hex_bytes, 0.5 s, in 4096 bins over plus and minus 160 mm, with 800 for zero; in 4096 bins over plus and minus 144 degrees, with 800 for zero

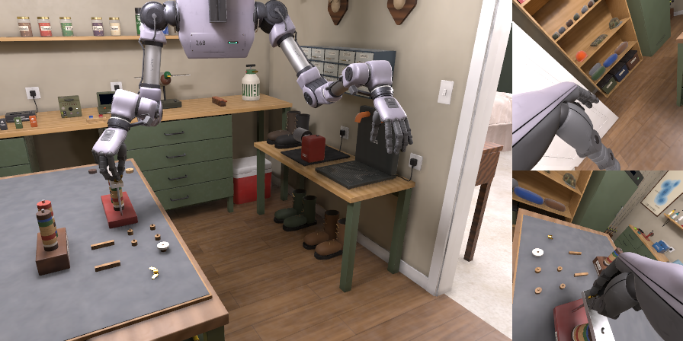R -411 412 1028, 1 100 0, -30 0 -95, 5, tips 15 35 124, 21 52 124, 5 58 124, -11 40 61, -27 37 56. L 381 330 1083, 0 100 0, -22 0 98, 96, tips 15 12 123, 26 -105 124, 5 -106 125, -16 -106 122, -40 -102 103. Base. Camera 584, 0 36 93, 100 0 0

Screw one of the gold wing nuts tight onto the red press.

7D782C80D7FC7FEAFDFFF8008008008008008008007F27FC7FF80D7DD7FF80D7D4800800800800800800000800800800800800800800800800800800800800800800800800800
